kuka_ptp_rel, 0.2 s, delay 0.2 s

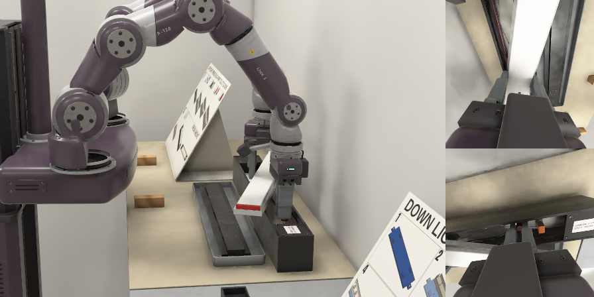R joints -6 30 25 89 0 36 2, 472 -145 918, -1 0 -100, 8 -100 0, 13. L joints -24 29 21 88 0 42 -81, 450 14 953, -1 1 -100, -96 26 1, 49. Torso joints 721. Base. Camera 266 -1568 1430, 5 97 -25, 100 -5 1

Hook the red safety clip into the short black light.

R: PTP_REL {A1 0.03, A2 0.51, A3 0.27, A4 -0.17, A5 0.01, A6 -0.61, A7 -0.04}
R: GRIP(0.2)
L: GRIP(39.3)
